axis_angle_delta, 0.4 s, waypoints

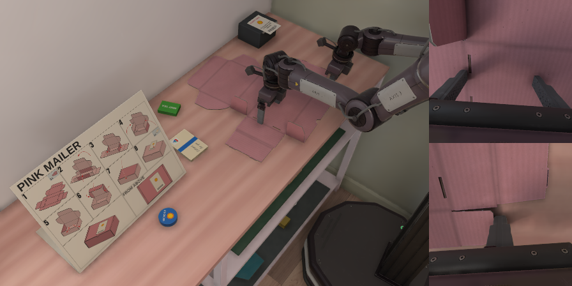R 402 -190 14, 9 -1 -100, 0 -100 0, 0. L 523 59 15, 0 0 -100, -1 -100 0, 109. Base. Camera 108 1020 1076, 36 -53 -77, -83 -56 0

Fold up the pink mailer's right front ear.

right position: 0.0 1.8 3.0; rotation: 1.00 0.00 -0.03 0.7; gripper: 0.1
left position: -0.2 -0.1 -1.2; rotation: 0.97 0.09 0.22 2.5; gripper: 11.0
base: 0.0 0.0 -0.1
